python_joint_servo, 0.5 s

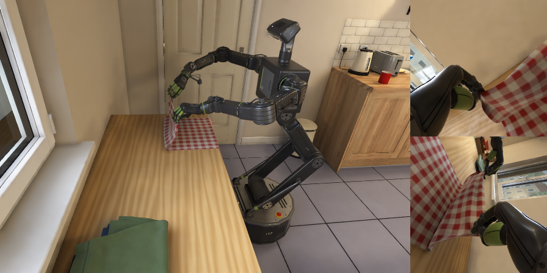R joints 94 53 -103 90 -52 24 92, 610 -178 969, 64 12 -76, 3 98 19, 0, tips 14 57 117, 22 46 122, 3 59 127, -13 49 122, -28 52 109. L joints 89 45 -106 111 4 -59 98, 604 138 969, 59 -7 -81, -80 9 -59, 0, tips 12 -53 119, 21 -54 125, 4 -59 126, -12 -50 122, -28 -52 109. Torso joints 393. Base. Camera 690 1320 1574, -17 -85 -51, -99 16 5
right.servo_j([1.639, 0.925, -1.805, 1.565, -0.900, 0.427, 1.611])
right.gripper.move(0.000)
right.move_thumb(0.014, 0.057, 0.117)
right.move_index(0.022, 0.046, 0.122)
right.move_middle(0.003, 0.059, 0.127)
right.move_ring(-0.013, 0.049, 0.122)
right.move_little(-0.028, 0.052, 0.109)
left.servo_j([1.558, 0.782, -1.843, 1.944, 0.070, -1.022, 1.707])
left.gripper.move(0.000)
left.move_thumb(0.012, -0.053, 0.119)
left.move_index(0.021, -0.054, 0.125)
left.move_middle(0.004, -0.059, 0.126)
left.move_ring(-0.012, -0.050, 0.122)
left.move_little(-0.028, -0.052, 0.109)
torso.move(0.393)
base.move(0.000, 0.000, 0.000)

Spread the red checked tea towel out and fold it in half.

right.servo_j([1.680, 1.001, -1.905, 1.725, -0.974, 0.365, 1.707])
right.move_thumb(0.020, 0.076, 0.104)
right.move_index(0.019, 0.035, 0.116)
right.move_middle(0.005, 0.043, 0.118)
right.move_ring(-0.013, 0.050, 0.122)
left.servo_j([1.537, 0.827, -1.869, 2.080, 0.067, -1.109, 1.720])
left.move_thumb(0.020, -0.076, 0.104)
left.move_index(0.019, -0.034, 0.115)
left.move_middle(0.005, -0.045, 0.119)
left.move_ring(-0.012, -0.051, 0.122)
left.move_little(-0.027, -0.052, 0.109)
